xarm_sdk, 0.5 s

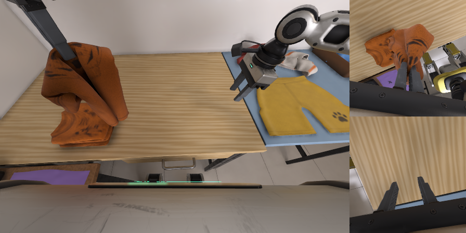R 407 -223 918, 0 17 -99, 100 1 0, 43. L 336 216 1107, -8 0 -100, -58 -82 5, 7. Base. Head 0 58. Camera 109 0 1232, 53 0 -85, 0 -100 0
right.set_servo_cartesian([407.2, -222.5, 918.1, 179.9, -9.9, 90.7])
right.set_gripper_position(333)
left.set_servo_cartesian([336.0, 215.6, 1107.5, 177.3, 4.0, -35.5])
left.set_gripper_position(53)
base.move(0.0, 0.0, 0.0)
head.move(0.1, 58.1)

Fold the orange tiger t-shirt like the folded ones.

right.set_servo_cartesian([407.2, -222.7, 918.0, 179.9, -10.0, 90.7])
left.set_servo_cartesian([322.5, 127.9, 1102.9, 173.0, 3.8, -52.4])
left.set_gripper_position(58)
base.move(0.2, 0.0, 0.0)
